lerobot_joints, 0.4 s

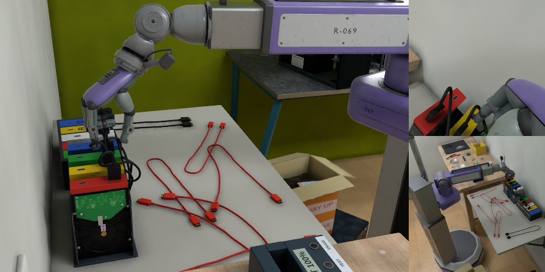R joints 27 91 78 21 -59 -26, 659 -231 214, 0 10 -100, 100 -8 0, 21, tips 15 20 122, 15 75 123, 6 37 87, -9 32 80, -18 32 70. Torso joints 705. Base. Camera 971 518 604, -52 -74 -43, -82 57 2
{"j1.pos": 27.4, "j2.pos": 90.9, "j3.pos": 78.3, "j4.pos": 20.5, "j5.pos": -59.3, "j6.pos": -26.2, "grip.pos": 23, "thumb_x.pos": 14.8, "thumb_y.pos": 19.8, "thumb_z.pos": 121.8, "index_x.pos": 15.2, "index_y.pos": 74.9, "index_z.pos": 123.1, "middle_x.pos": 5.8, "middle_y.pos": 36.7, "middle_z.pos": 87.2, "ring_x.pos": -9.1, "ring_y.pos": 32.4, "ring_z.pos": 80.3, "little_x.pos": -18.3, "little_y.pos": 32.4, "little_z.pos": 70.4, "t1.pos": 704.6, "forward.pos": 0.0, "left.pos": 0.0, "turn_left.pos": 0.0}

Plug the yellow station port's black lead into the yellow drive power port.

{"j1.pos": 27.5, "j2.pos": 93.2, "j3.pos": 79.9, "j4.pos": 20.2, "j5.pos": -61.6, "j6.pos": -25.4, "grip.pos": 23, "thumb_x.pos": 14.5, "thumb_y.pos": 19.6, "thumb_z.pos": 121.8, "index_x.pos": 14.4, "index_y.pos": 75.3, "index_z.pos": 123.0, "middle_x.pos": 5.8, "middle_y.pos": 36.7, "middle_z.pos": 86.6, "ring_x.pos": -9.1, "ring_y.pos": 31.4, "ring_z.pos": 78.5, "little_x.pos": -18.3, "little_y.pos": 32.4, "little_z.pos": 70.6, "t1.pos": 704.7, "forward.pos": 0.0, "left.pos": -0.1, "turn_left.pos": 0.0}
